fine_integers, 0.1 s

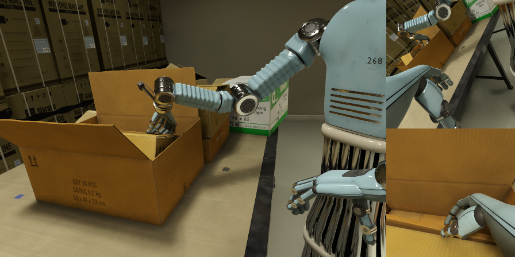R 555 -495 207, 65 -25 -72, -67 -63 -39, 12, tips 25 81 125, 25 110 127, 6 109 127, -11 108 122, -27 106 106. L 387 172 172, -1 7 -100, -12 99 7, 108, tips 16 -23 126, 25 -155 127, 7 -155 127, -11 -156 122, -28 -156 103. Camera 801 445 536, -39 -86 -32, -90 44 -8
55462,-49490,20666,-25119,13064,-11451,1227,2451,8059,12486,2504,10987,12706,628,10884,12722,-1097,10766,12233,-2734,10639,10629,38731,17196,17221,1927,-31296,-1108,10800,1611,-2289,12636,2489,-15523,12731,652,-15512,12729,-1137,-15584,12245,-2794,-15572,10312

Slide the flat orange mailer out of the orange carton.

56022,-49242,20665,-24939,13155,-11524,844,2429,8357,12339,2507,11040,12709,628,10847,12724,-1096,10730,12235,-2736,10701,10630,38845,17017,17171,1879,-31292,-1118,10800,1611,-2289,12635,2489,-15524,12731,652,-15512,12729,-1137,-15583,12245,-2795,-15572,10312
